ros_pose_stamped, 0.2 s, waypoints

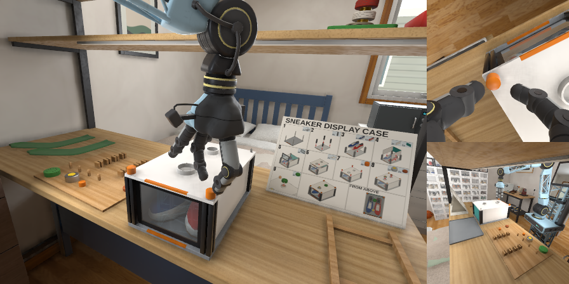R 553 -220 208, 2 6 -100, 25 97 6, 33, tips 0 -29 175, 30 122 159, 0 27 178, -30 123 159. Base. Camera 240 -482 421, 73 61 -31, 65 -76 6
pose: {position: {x: 0.5535, y: -0.2204, z: 0.2084}, orientation: {x: 0.126, y: 0.991, z: 0.031, w: 0.004}}
gripper: {position: 0.0325}
thumb: {thumb_x: 0.0000, thumb_y: -0.0292, thumb_z: 0.1755}
index: {index_x: 0.0303, index_y: 0.1221, index_z: 0.1594}
middle: {middle_x: 0.0000, middle_y: 0.0266, middle_z: 0.1776}
ring: {ring_x: -0.0303, ring_y: 0.1226, ring_z: 0.1589}
base: {forward: 0.0000, left: 0.0000, turn_left: 0.000}

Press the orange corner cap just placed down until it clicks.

pose: {position: {x: 0.5581, y: -0.2019, z: 0.2056}, orientation: {x: 0.127, y: 0.991, z: 0.031, w: 0.004}}
gripper: {position: 0.0327}
thumb: {thumb_x: 0.0000, thumb_y: -0.0300, thumb_z: 0.1754}
index: {index_x: 0.0303, index_y: 0.1249, index_z: 0.1567}
middle: {middle_x: 0.0000, middle_y: 0.0272, middle_z: 0.1776}
ring: {ring_x: -0.0303, ring_y: 0.1248, ring_z: 0.1568}
